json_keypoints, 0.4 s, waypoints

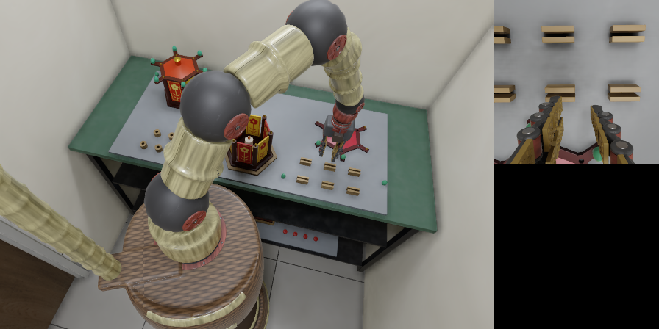R 324 -518 96, 0 -1 -100, 39 92 -1, 33. Base. Camera -259 -82 1039, 52 -11 -84, -19 -98 2
{"arm": {"points": [323.8, -516.7, 215.5, 313.7, -541.9, 95.7, 334.0, -493.1, 95.3]}, "base": [0.0, 0.0, 0.000]}

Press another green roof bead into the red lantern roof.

{"arm": {"points": [299.2, -358.1, 192.6, 288.0, -382.1, 72.6, 309.4, -333.8, 72.6]}, "base": [0.0, -0.1, 0.000]}
